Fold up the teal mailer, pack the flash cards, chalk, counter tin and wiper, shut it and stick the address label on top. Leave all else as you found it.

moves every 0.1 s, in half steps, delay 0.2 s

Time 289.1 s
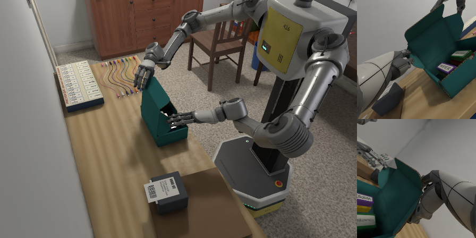C544 R468681490477571433491430429089t510498634i525604635m507604635r489605631e530652611 L518702443448585489584553516040t530396601i529345605m504334610r481344605e587635377

R510498495 L491498527501480498500e468530541
R510500495499502502500 L491498527501482498500m502501500e471528541
R510498492499504502500 L494500525499488497500e477522535
R511498490500504500500 L497500524498494499500m502500500e481516528
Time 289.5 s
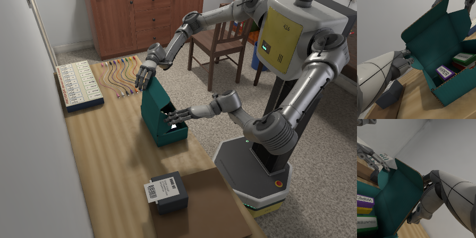C544 R470681489476570433490430430090t510497634i525604635m507604635r489605631e531654611 L515702449452586483581551530040t530396601i529345605m504334610r481344605e580643386

R511498490 L498500522e485510521
R512500491500502500500t500502499 L500500519e487506518
R511500493 L500500519m502501501
R513498494500498500500t501503500 L505500515500502500500
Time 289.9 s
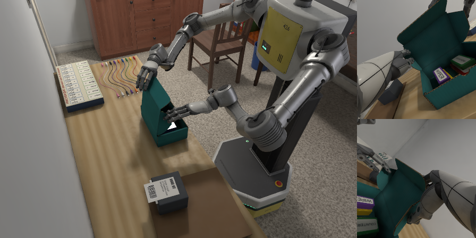C544 R471681488475570434489430430091t510497634i525604635m507604635r489605631e532655611 L513702454453586481579551534040t530396601i529345605m504334610r481344605e577645390

R514494497500486504500 L515502507501510498500m503501501
R516492500502476508500 L524506498499518497500
R525494506501480510500t501504501 L529508499499514497500m505501502
R533500511501486510500 L529510506500508496500m506501502e506498494
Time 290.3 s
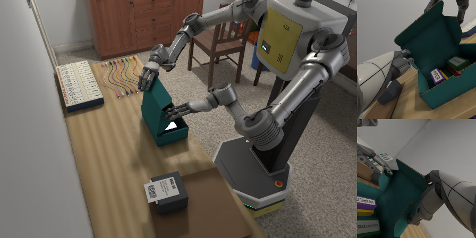C544 R473681487477570433495430429091t510497633i525604635m507604635r489605631e530652611 L515702456453587483581550531040t530396601i529345605m502334609r481344605e577646390

R541508513500490512500t501505501 L529510513502504492500m506502503e500500500
R541510513502492513500t501506501 L529512513502502489500
R543514514502492513500t501507501 L529514513503502488500m506502502
R541518513502490513500 L528514512503502488500
